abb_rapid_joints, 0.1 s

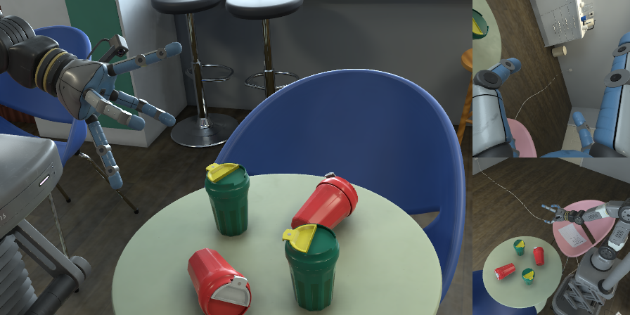R joints 5 -4 142 -5 -24 66, 450 -27 1139, 92 -4 -39, 15 -89 43, 99, tips 0 -57 123, 95 0 110, 0 55 123, -95 0 110. Torso joints 258. Camera 804 -596 1462, -34 79 -51, 94 34 -9
MoveAbsJ [4.8,-4.4,141.5,-5.2,-24.0,65.7], vmax, fine, tool0;
g_MoveTo 98.6;
Set_thumb [0.0,-57.0,123.2];
Set_index [94.6,0.0,110.1];
Set_middle [0.0,55.0,123.3];
Set_ring [-94.6,0.0,110.1];
Set_torso [258.4];

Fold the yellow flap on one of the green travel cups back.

MoveAbsJ [0.2,-2.2,144.1,-9.3,-24.5,67.4], vmax, fine, tool0;
g_MoveTo 88.0;
Set_thumb [0.0,-51.0,123.2];
Set_index [96.7,0.0,108.9];
Set_middle [0.0,50.0,123.3];
Set_ring [-96.7,0.0,108.9];
